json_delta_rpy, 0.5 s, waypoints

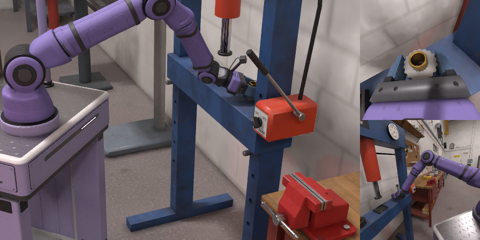R 852 490 47, 86 35 -36, 37 -93 -2, 65. Camera 1257 -1449 877, -30 84 -44, 94 35 3

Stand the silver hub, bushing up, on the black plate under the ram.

{"arm": {"position": {"x": -96.8, "y": 58.3, "z": 16.4}, "rotation": {"roll": 0.1, "pitch": -0.3, "yaw": 5.5}, "grip": 0.57}}
